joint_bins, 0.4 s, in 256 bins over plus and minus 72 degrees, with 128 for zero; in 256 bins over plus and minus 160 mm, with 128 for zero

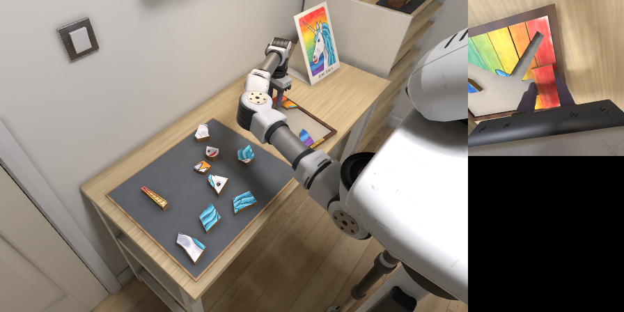R joints 5 95 95 65 84 88 -152, 750 -392 54, 0 1 -100, 99 -13 0, 37. Torso joints 530. Base. Camera 188 458 842, 45 -49 -74, -74 -67 0

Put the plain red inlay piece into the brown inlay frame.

135 127 129 117 128 128 132 62 128 128 128 128
